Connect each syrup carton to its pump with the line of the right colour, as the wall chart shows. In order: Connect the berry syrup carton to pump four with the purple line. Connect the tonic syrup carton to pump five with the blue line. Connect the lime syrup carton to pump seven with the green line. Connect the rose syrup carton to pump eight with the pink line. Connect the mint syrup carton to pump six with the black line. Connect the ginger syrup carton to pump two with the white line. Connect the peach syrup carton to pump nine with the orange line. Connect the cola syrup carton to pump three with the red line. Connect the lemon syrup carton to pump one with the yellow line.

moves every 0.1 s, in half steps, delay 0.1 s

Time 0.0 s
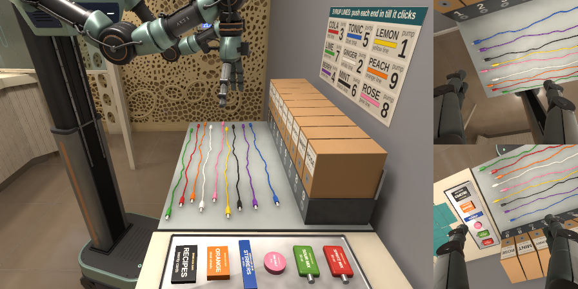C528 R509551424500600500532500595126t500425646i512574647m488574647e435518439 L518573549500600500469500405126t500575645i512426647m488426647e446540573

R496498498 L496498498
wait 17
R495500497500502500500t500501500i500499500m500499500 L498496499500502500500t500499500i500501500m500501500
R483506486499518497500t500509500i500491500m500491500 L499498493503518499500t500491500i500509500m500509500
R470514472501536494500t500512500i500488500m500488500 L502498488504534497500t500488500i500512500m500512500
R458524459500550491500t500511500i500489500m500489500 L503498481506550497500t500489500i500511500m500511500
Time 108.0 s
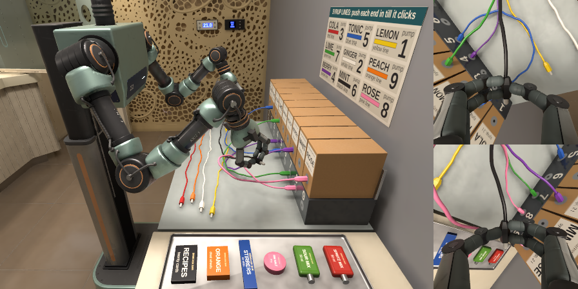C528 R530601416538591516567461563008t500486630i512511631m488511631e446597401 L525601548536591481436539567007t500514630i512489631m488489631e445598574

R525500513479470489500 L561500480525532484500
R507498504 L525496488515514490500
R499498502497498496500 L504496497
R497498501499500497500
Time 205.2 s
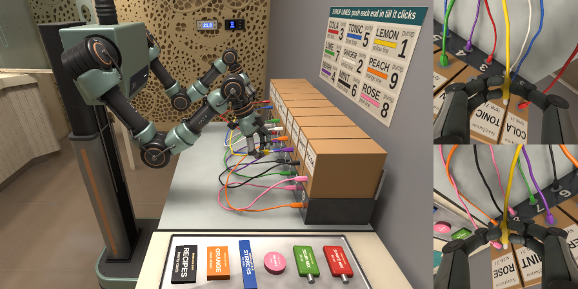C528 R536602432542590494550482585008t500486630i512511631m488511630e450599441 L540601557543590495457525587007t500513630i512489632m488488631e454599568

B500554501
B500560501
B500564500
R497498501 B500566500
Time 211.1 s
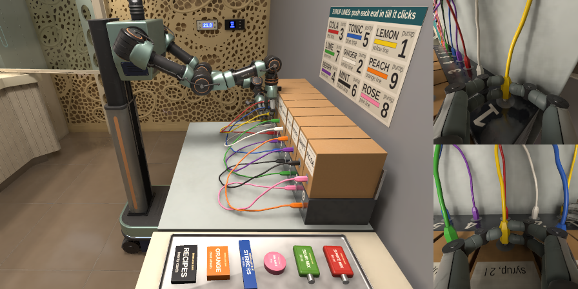C528 R562613537504600500499500600008t500486630i512511631m488511630e482569530 L562638579510569428503572569007t500513630i512489632m488488631e480578629

R523496499 L528494504
R528496499 L532494504
R525496500 L532492504
R522496501 L532492504
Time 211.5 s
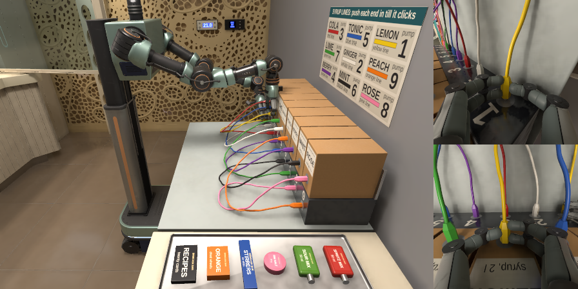C528 R563613537504600500499500600008t500486630i512511631m488511631e484566530 L563639579510569428503572569007t500513630i512489632m488488631e483574629

hold
R521496500
R512498499 L523492503
R503498499 L512492504
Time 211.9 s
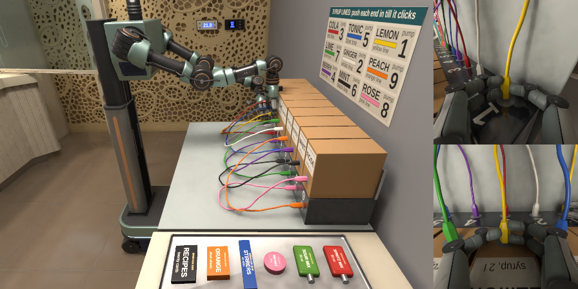C528 R563613537505600500499500600008t500486630i512511631m488511631e484566530 L563639579510569428503572569007t500513630i512489632m488488631e484572629

R497498501 L505494503
R493496501 L503494504
hold
hold
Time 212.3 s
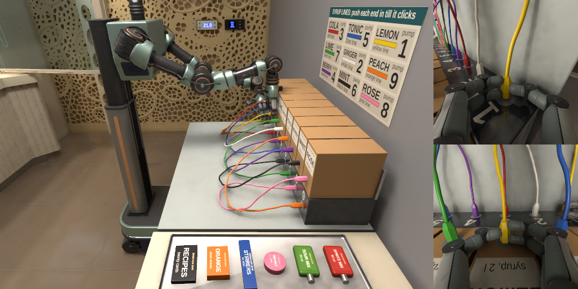C528 R563613537506600500499500600008t500486630i512511631m488511631e482570530 L563638579512569428503572569007t500513630i512489632m488488632e479580629

hold
L502496501t500482487i500516490m500516490
L500496500500500500500t500492495i500507496m500507496
L497498501t500501500i500500501m500499500
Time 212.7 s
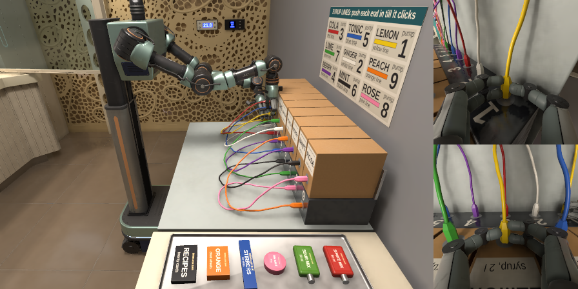C528 R563613537505600500499500600008t500486630i512511631m488511631e482570530 L563638579512569428503572570007t500513630i512489632m488488632e479580629

Lt500502500i500498500m500498500
Lt500503500i500497500m500497500
Lt500504500i500496500m500496500
Lt500509500i500490499m500491499
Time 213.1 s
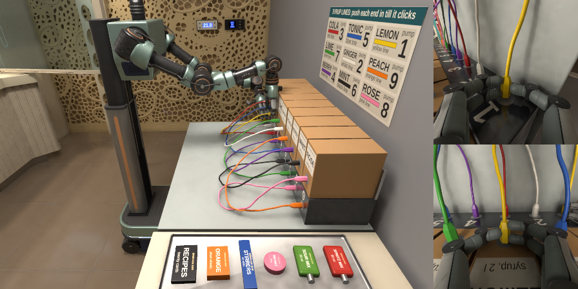C528 R563613537505600500499500600008t500486630i512511631m488511631e482570530 L563638579511569428503572569012t500516630i512487632m488486632e479580629

Lt500505500i500490499m500493499
Li500494499m500496499
L496496500i500499500
hold
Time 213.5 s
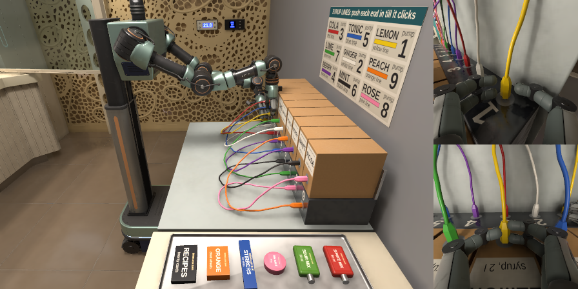C528 R563613537505600500499500600008t500486630i512511631m488511631e482570530 L563638579511569428503572569026t500522630i512478631m488479631e479580629

hold
Li500501500
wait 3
L495500497501500503500
L495502493t500496500i500505500m500504500
Lt500495500m500505500
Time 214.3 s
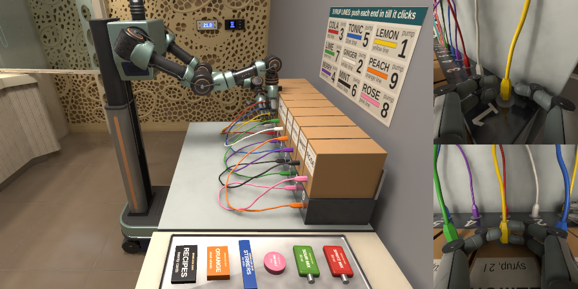C528 R563613537505600500499500600008t500486630i512511631m488511631e482570530 L563639578510569429502572570024t500521630i512480631m488480631e479579629

Li500505500m500505500
Lt500496500i500505500m500505500
Lt500502500i500505500m500505500
Li500505500m500505500
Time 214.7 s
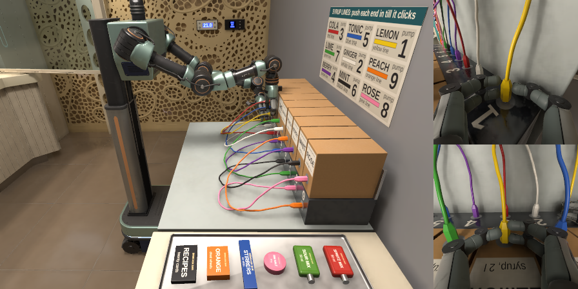C528 R563613537505600500499500600008t500486630i512511631m488511631e482570530 L563639578510569429502572570014t500517630i512486631m488485631e479579628

Li500505500m500500499
Lt500501499i500506499
Lt500498499i500501499m500501499
Lt500491496i500505497m500507498
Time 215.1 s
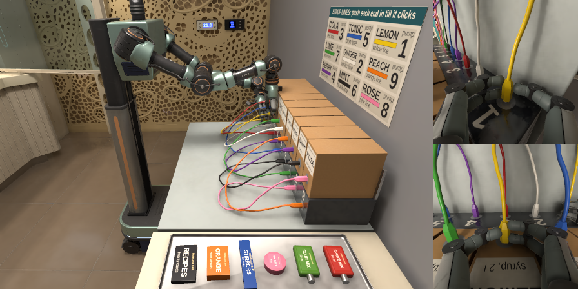C528 R563613537505600500499500600008t500486630i512511631m488511631e482570530 L563639578511569429502572570014t500520630i512491631m488486630e479579628

Lt500486493i500509494m500511495
Lt500487493i500510494m500511495
Lt500487492i500511493m500512494
hold
